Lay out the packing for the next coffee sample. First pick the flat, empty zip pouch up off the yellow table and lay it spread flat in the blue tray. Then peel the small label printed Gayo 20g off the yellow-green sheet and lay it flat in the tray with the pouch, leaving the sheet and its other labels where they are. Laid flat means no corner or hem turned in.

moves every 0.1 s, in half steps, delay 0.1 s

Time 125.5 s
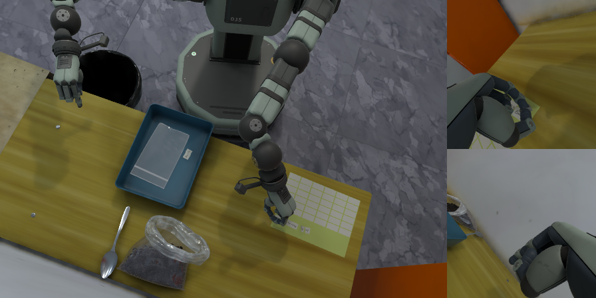C571 R430719353511577438503437422000t518537568i514540604m505537562r492534556e414729460 L555746288486596475424506565000t515467591i517458592m505463555r492465550e562705384

L556510472502486501500
L546514485502492501500
L526510495
L513502500499498502500
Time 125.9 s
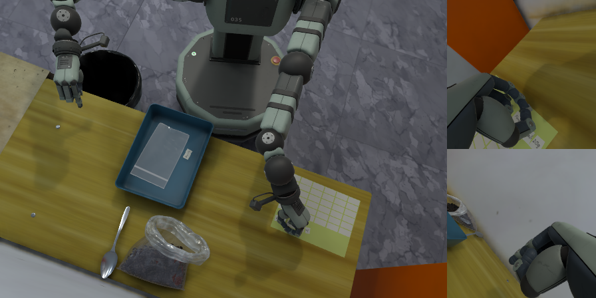C571 R430719353511577438503437422000t518537568i514540604m505537562r492534556e414729460 L565749282488596475420505559000t514467591i517458592m505463555r492465550e566713380

hold
L504498505500500500500
hold
L502498504
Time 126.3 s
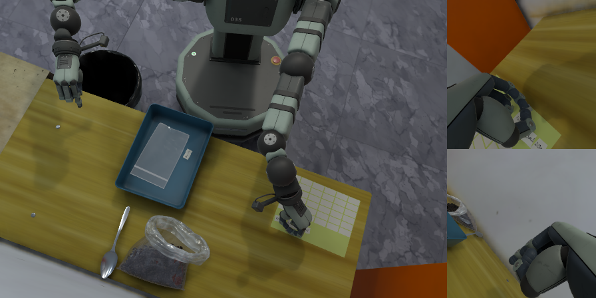C571 R430719353511577438503437422000t518537568i514540604m505537562r492534556e414729460 L565749282488596475419505559000t514467591i517458592m505463555r492465550e567713380

hold
hold
L505504504500498503500
L506508505502496504500
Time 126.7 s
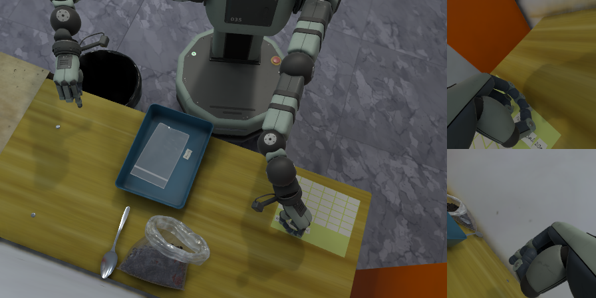C571 R430719353511577438503437422000t518537568i514540604m505537562r492534556e414729460 L565749282488596475419505559000t514467591i517458592m505463555r492465550e567713380

L506510505502494504500
L506510505501494506500
L502508504501498506500
L501506506504500505500
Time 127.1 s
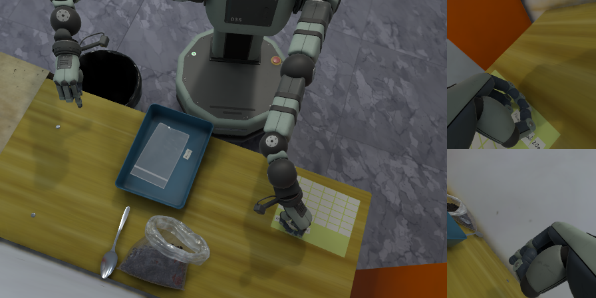C571 R430719353511577438503437422000t518537568i514540604m505537562r492534556e414729460 L566751282485596475417502556000t514467591i517458592m505463555r492465550e568714380

L498506506505500506500
L498506506502500507500
L498506506502500507500
L500506507
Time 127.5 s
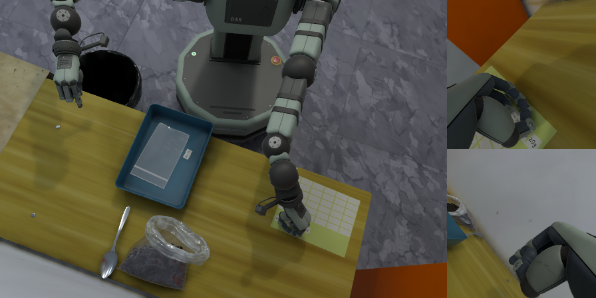C571 R430719353511577438503437422000t518537568i514540604m505537562r492534556e414729460 L565753282481596478417497556000t514467591i517458592m505463555r492465550e569715379

L502506504502500501500
L502504504
L502502504
Lt500497498i499503498m500500501
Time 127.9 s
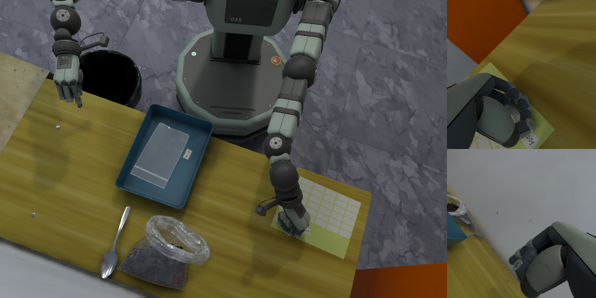C571 R430719353511577438503437422000t518537568i514540604m505537562r492534556e414729460 L565754282480596479417495556000t514467591i517458592m505463555r492465550e569715379

hold
Lr500500501
hold
hold
L498502506502498504500
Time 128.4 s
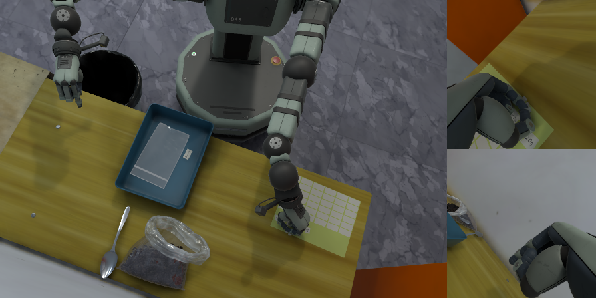C571 R430719353511577438503437422000t518537568i514540604m505537562r492534556e414729460 L565754282480596479417495556000t514468590i516458591m505463556r492465550e569715379

L492502507504498508500t501497499i500502499m500500501r500500501
L492500507504498508500t501501500i500496500m500500502r500501503
L496500509502496507500t501500500m500501506r500501504
L497500508499494504500t501504500i499493500r500501504e493494502
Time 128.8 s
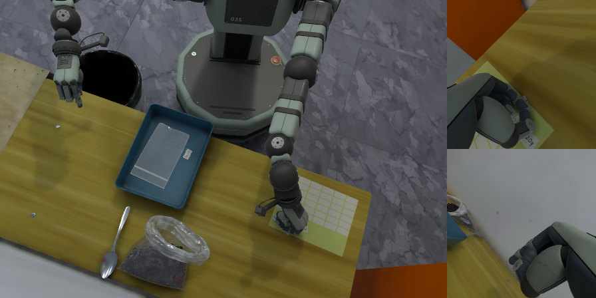C571 R430719353511577438503437422000t518537568i514540604m505537562r492534556e414729460 L563754283476595481417490554000t514467590i516457591m505463558r492466552e570715379

L497500508499494502500t501508500i498489501m500501503e493496502
L498500506t501509500i498488501m500500501e496496502
Lt500505500i498489501e500502500
Li499491502
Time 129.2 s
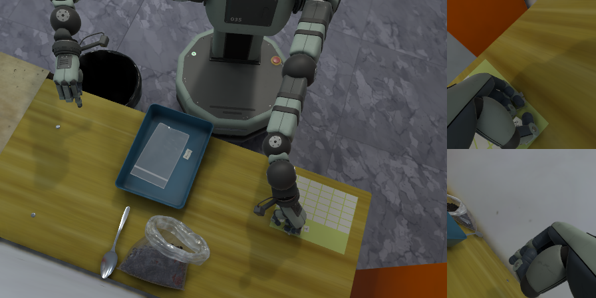C571 R430719353511577438503437422000t518537568i514540604m505537562r492534556e414730460 L562754284476595479415490552007t515475590i515447590m505464562r492466555e569714379

Li499494502
Lt500499500i499496502
Lt500500501i499495501
L502500504500500500500t500497499i500501500r500500499
L504496505498500499500t500501500i500501501r499500500
L504492505496502495500t500500499i500500501r499500500
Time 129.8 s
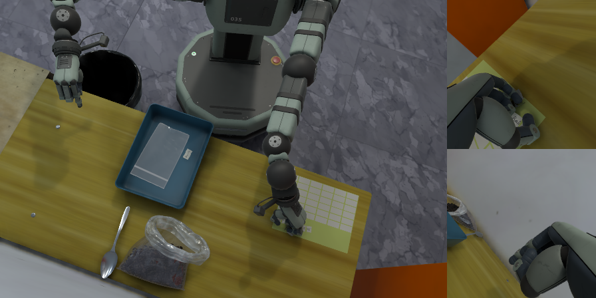C571 R430719353511577438503437422000t518537568i514540604m505537562r492534556e414729460 L562754284476595479415490552009t515475590i514442590m505464562r492466555e569714379

L502486504496502492500t501496498i501504499m500500499r500500499
L502484504494504491500t501490496i501508496m500500497r501500497
L505482504492504491500i501509496
L504486505493504492500t499505502i499498502m500500501r500500501
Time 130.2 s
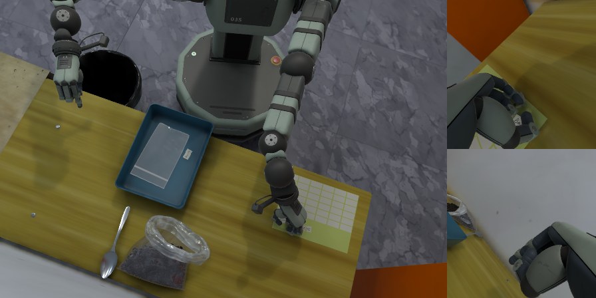C571 R430719353511577438503437422000t518537568i514540604m505537562r492534556e414729460 L562752284481595477415496553003t515471588i515446590m505464561r491466554e567712380

Li499496503m500500502
hold
Li500499501m500500501r500500501
hold
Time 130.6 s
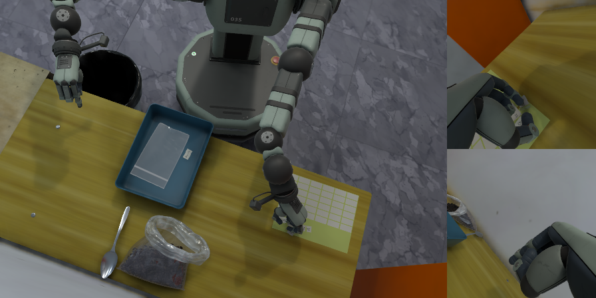C571 R430719353511577438503437422000t518537568i514540604m505537562r492534556e414729460 L563750284484595475416500555007t514475590i515446591m505464561r492466555e566709381

hold
hold
L504498505
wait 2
L502500504
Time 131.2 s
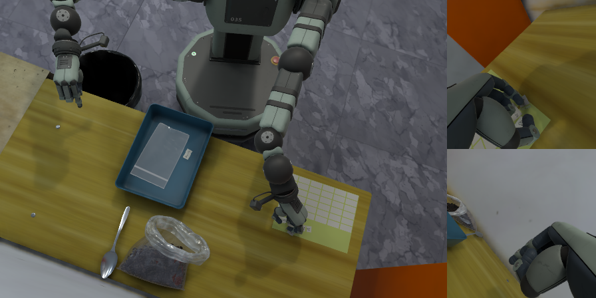C571 R430719353511577438503437422000t518537568i514540604m505537562r492534556e414729460 L563750284484595475416500555008t514476590i515445592m505464562r492466555e565709381

hold
L504492508t500503500i499497500
L507472518497506498500t500504500i499496500
L511452528493512492500t500502500i499498500
L513442542491518488500t500504500i500496500e527390528
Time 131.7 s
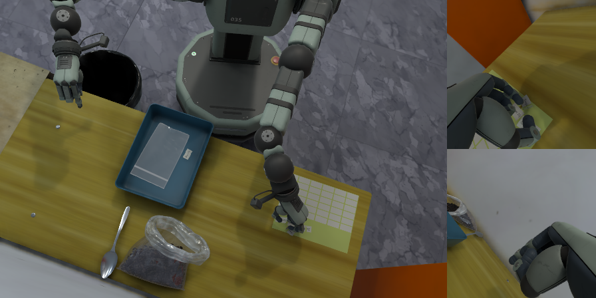C571 R430719353511578438503437422000t518537568i514540604m505537562r492534556e414729460 L563748285484595474417501556012t514478590i514443592m505464562r492466555e565704382

L516442549491522486500t499507500i499493499e546392532
L524446555489524484500t498508500i499490500e563394537
L530454560486526482500t499510502i499489502
L535458563482528481500t499512506i499491505
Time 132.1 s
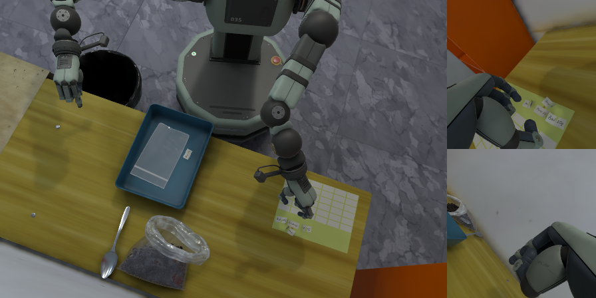C571 R430718353511577438503437422000t518537568i514540604m505537562r492534556e414729460 L567736294489595470427513567022t513484590i513436591m505464562r492466555e575680390

L537462565482530481500t500513510i499489509
L538462563483530482500t500512511i500489511e565440556
L539462561483528482500t503512508i501489508e565450556
L541462563482528481500t501510504i501493504e561456558
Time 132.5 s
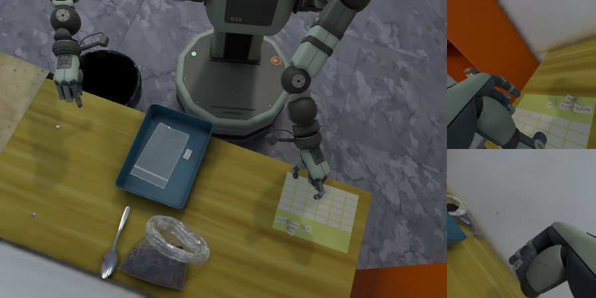C571 R430719353511577438503437422000t518537568i514540604m505537562r492534556e414729460 L574728307495591459445532577044t513499600i512421601m505464562r492466555e588663402

L541462563482528481500t500508500i500494500
L538462563484528481500
L539462561484526481500
L532468551486522485500
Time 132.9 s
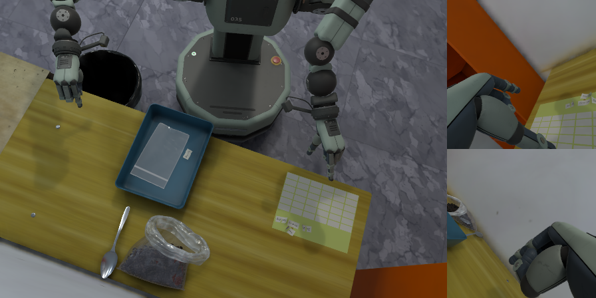C571 R430718353511577438503437422000t518537568i514540604m505537562r492534556e414729460 L582719319498585448468549581059t513510604i513412604m505464562r492466555e602654416

L524478538490516490500
L514488521494510495500
hold
hold
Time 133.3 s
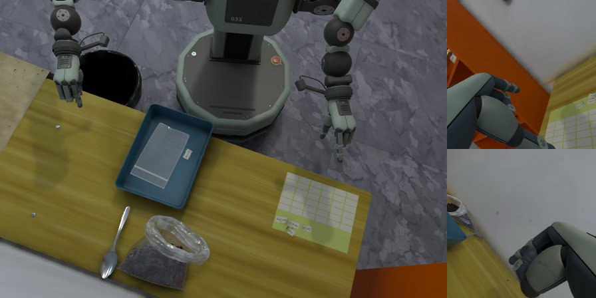C571 R430718353511577438503437422000t518537568i514540604m505537562r492534556e414729460 L587714328498581442482557580060t513511603i513411604m505464562r492466555e612652426

hold
hold
hold
L503498500
hold
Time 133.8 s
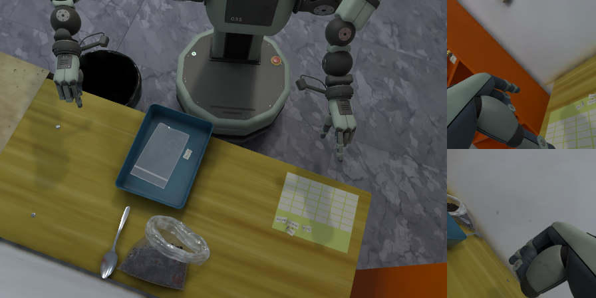C571 R430719353511577438503437422000t518537568i514540604m505537562r492534556e414729460 L587714327498581442483557580060t513511603i513411604m505464562r492466555e612652426

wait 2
Rt500500501i500502501
Rt500499511i499512503m500500506r500499502
Rt498488530i500525504m499507525r500497516 L502500501
Rt496465535i501540500m499530539r498515538
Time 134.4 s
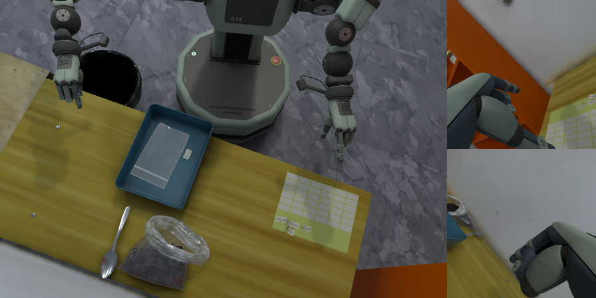C571 R430719353511577438503437422000t517537574i514546606m505537566r492533557e414729460 L587714327498581442483557580060t513511603i513411604m505464562r492466555e612652426

Rt496455524i503538497m499550534r498543544
Rt497466509i504525496m499546518r498553530
Rt499481500i503513497m500523504r500540510
Rt499492499m500510500r500520500
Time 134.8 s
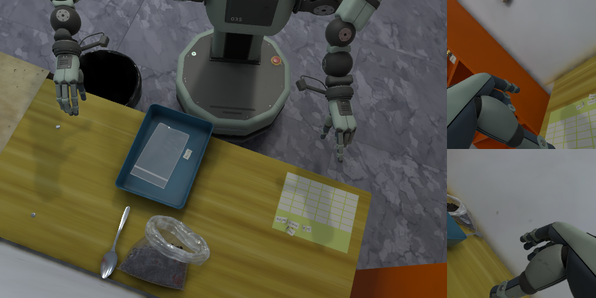C571 R430719353511577438503437422078t513495605i517586605m503584606r489575604e414729460 L587714327498581442483557580060t513511603i513411604m505464562r492466555e612652425

Rr500510498
hold
hold
hold
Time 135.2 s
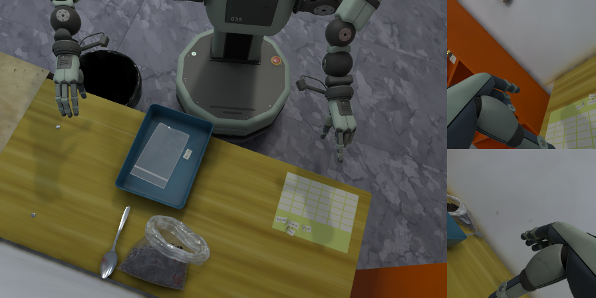C571 R430719353511577438503437422081t512490603i518589604m503589605r490589602e414729460 L587714327498581442483557580060t513511603i513411604m505464562r492466555e612652425

hold
hold
hold
hold
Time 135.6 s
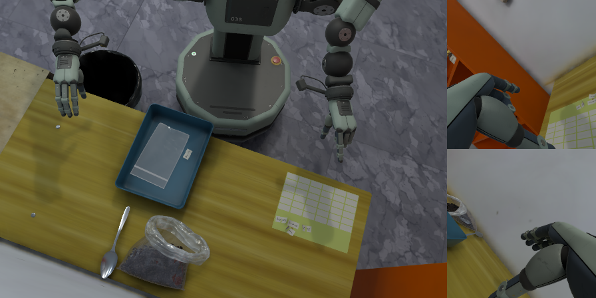C571 R430719353511577438503437422081t512490603i518589604m503589605r489590602e414729460 L587714327498581442483557580060t513511603i513411604m505464562r492466555e612652425

hold
hold
hold
hold
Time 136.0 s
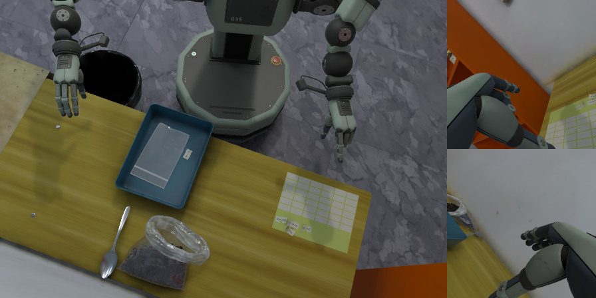C571 R430719353511577438503437422081t512490603i518589604m503589605r489590602e414729460 L587714327498581442483557580060t513511603i513411604m505464562r492466555e612652425

done
